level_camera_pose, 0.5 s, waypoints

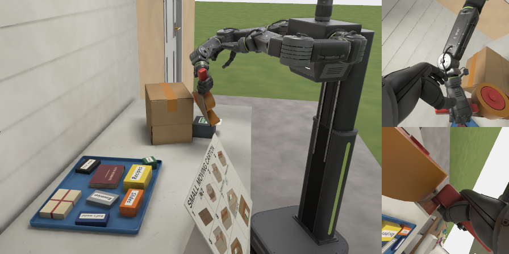R 39 439 1375, -50 51 -70, 87 26 -43, 0, tips 30 53 86, 16 27 65, 5 25 64, -7 22 63, -19 25 63. L 126 320 1444, -53 85 3, 69 45 -57, 42, tips 13 -12 104, 17 -67 105, 3 -67 106, -10 -67 102, -23 -69 92. Base. Camera 746, 1 40 92, 100 -1 0
R510610594450551430587526457000t500500500i500500500m500500500r500500500l500500500 L532580611447585503569545443042t500500500i500500500m500500500r500500500l500500500 B500500500

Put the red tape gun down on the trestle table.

R528627595468545416594500465000t498511493i501510479m499514483r499512476l501509474 L535582607471594480564504423042
